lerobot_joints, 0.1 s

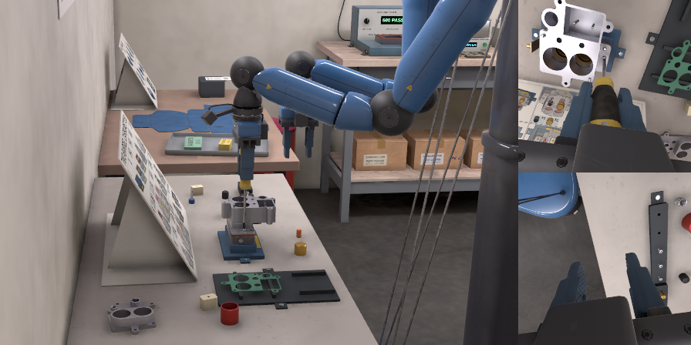R joints 0 -11 121 0 -110 -90, 360 -215 177, 0 0 -100, 100 0 0, 46. L joints -23 22 86 0 -108 -156, 525 30 204, 0 0 -100, -3 100 0, 28. Torso joints 845. Base. Camera 749 1764 746, -14 -94 -30, -99 14 2
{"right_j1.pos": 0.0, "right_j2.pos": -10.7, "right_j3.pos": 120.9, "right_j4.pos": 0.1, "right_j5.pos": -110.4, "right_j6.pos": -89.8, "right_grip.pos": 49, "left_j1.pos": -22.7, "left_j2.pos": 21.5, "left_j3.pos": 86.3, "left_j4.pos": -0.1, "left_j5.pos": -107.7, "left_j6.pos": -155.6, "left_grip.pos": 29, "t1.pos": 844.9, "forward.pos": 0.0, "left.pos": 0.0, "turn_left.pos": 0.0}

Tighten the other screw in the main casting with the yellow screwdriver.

{"right_j1.pos": 0.0, "right_j2.pos": -10.7, "right_j3.pos": 120.9, "right_j4.pos": 0.1, "right_j5.pos": -110.4, "right_j6.pos": -89.8, "right_grip.pos": 49, "left_j1.pos": -22.9, "left_j2.pos": 21.5, "left_j3.pos": 86.5, "left_j4.pos": -0.2, "left_j5.pos": -108.0, "left_j6.pos": -128.3, "left_grip.pos": 0, "t1.pos": 845.0, "forward.pos": 0.1, "left.pos": -0.1, "turn_left.pos": 0.0}
